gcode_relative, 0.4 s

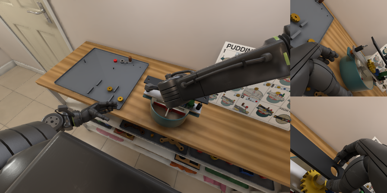R 469 56 191, 26 -2 -97, 97 -1 26, 35, tips 12 15 104, 19 61 105, 5 63 106, -8 36 47, -18 35 42. L 299 266 126, 29 -96 -3, -89 -29 36, 81, tips 13 10 103, 18 -89 104, 3 -90 105, -11 -90 102, -24 -88 86. Base. Camera 119 32 587, 54 24 -81, 41 -91 0

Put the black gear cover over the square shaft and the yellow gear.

T1 G91 G1 X-0.7 Y2.4 Z-2.5 A-0.5 B-0.1 C-0.5 S20.1
